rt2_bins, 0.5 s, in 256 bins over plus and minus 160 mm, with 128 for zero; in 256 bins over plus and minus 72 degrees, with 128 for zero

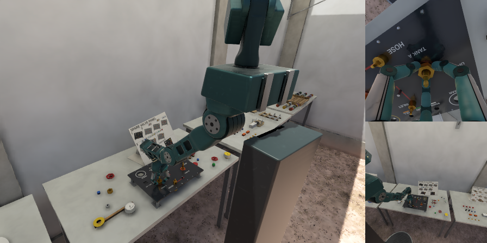R 506 -6 82, 0 -1 -100, 76 65 0, 27, tips 0 -22 152, 19 11 152, -19 11 152. Base. Camera -294 442 899, 73 -55 -42, -59 -81 4

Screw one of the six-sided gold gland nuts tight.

0 128 128 128 128 127 178 196 128 119 130 138 134 132 118 134 132 128 128 128
